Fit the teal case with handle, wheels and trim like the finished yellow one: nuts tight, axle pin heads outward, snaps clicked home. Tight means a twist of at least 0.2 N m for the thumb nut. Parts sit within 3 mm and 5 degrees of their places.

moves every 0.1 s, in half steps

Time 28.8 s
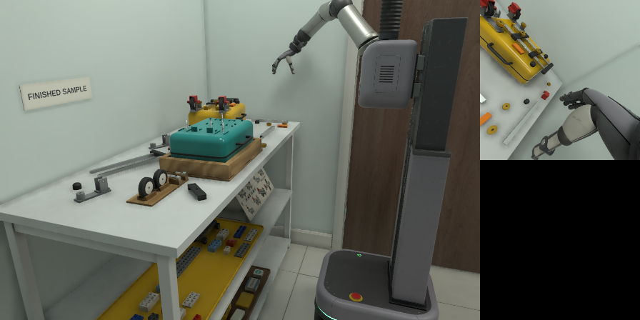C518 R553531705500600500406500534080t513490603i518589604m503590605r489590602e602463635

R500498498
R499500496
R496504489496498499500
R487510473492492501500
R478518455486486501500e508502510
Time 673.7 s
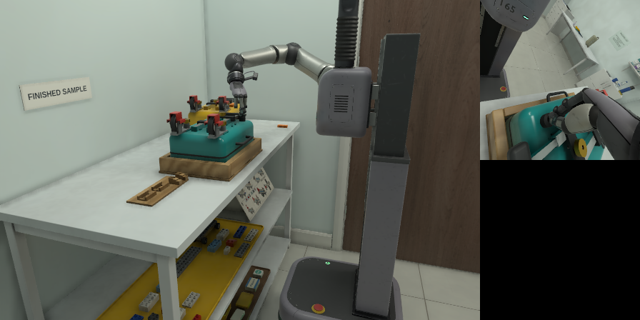C518 R501557569500600500518500402000t513536604i519541605m507540604r492536548e554507634

hold
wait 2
Rr500500499
hold
Rt501508498i499496499m498497499r499501498
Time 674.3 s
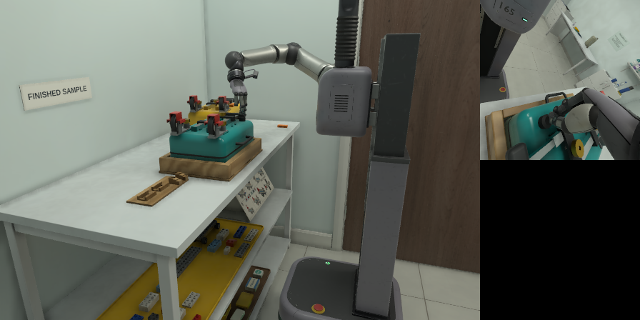C518 R502556569500600500517500402000t513536604i519541605m507540604r492536547e554507634

Rt500502499i501499500m498500500r499500500
Rr500499502
Rt501502499r500498503
Rr500499503
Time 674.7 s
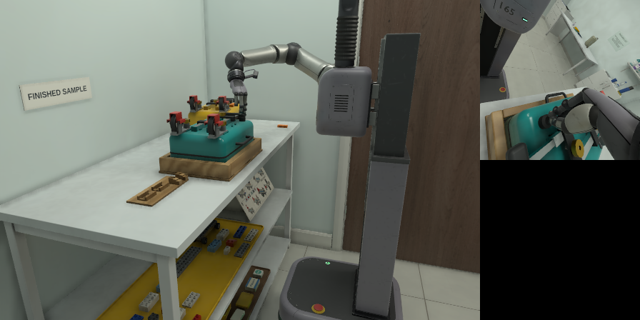C518 R502556569500600500517500402000t513535604i521541605m505541605r491536548e554507634

hold
Rr500500502
hold
R502492500t500499500i500502501m500502501
R503480505500504500500t500485502i502515503m501517503r501499502
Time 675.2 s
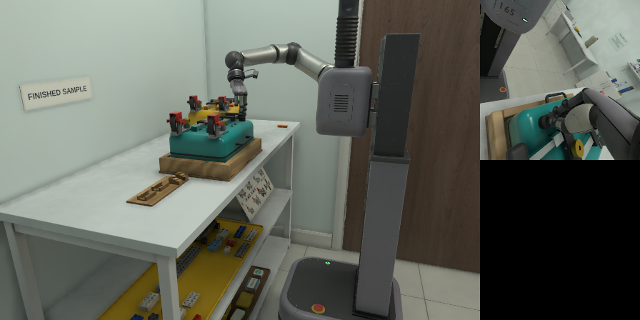C518 R502556569500600500517500402000t513534604i521542606m505543605r491535551e554507634

R511476526500514500500t500470501i501531502m501528502r501499504
R525486555500528500500t500468500i500531500m500528500r500499504
R539504588500546500500i498524498m500522498
R554522619500562500500t500490499i498513497
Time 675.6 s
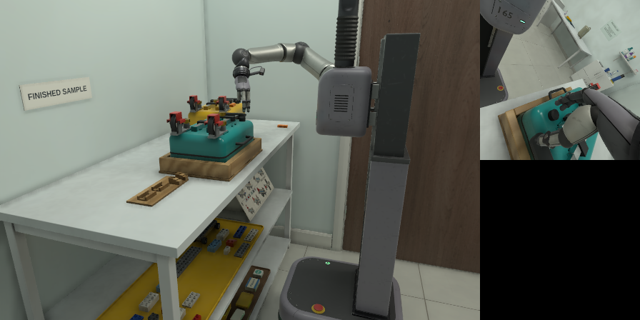C518 R505554577500600500504500400057t513503605i521572607m505573607r492534555e563507640

R562532639500572500500i499506498e658554571
R567538648500576500500e672578562
R568540651500578500500
R568540653500578498500
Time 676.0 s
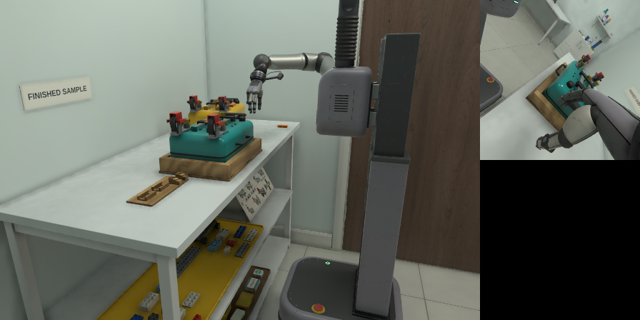C518 R516560604499600500457499410066t513500605i520578606m505579606r491534555e590518650

R568540653500578498500
R568542653500578498500
R568544653500578498500
R566544654502580498500
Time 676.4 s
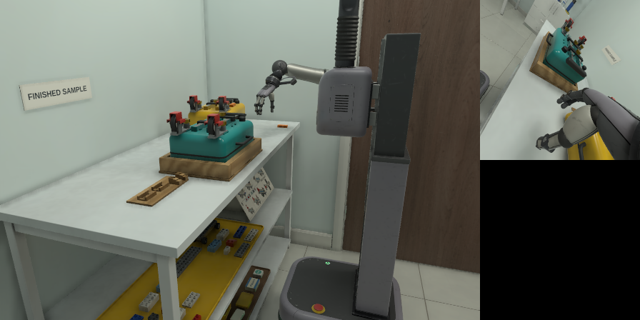C518 R528567630499600499422499437066t513500605i520578606m505579606r491534555e614538649

R567542656502580498500
R567542658502580498500
R569542659500580498500
R569542659501580496500
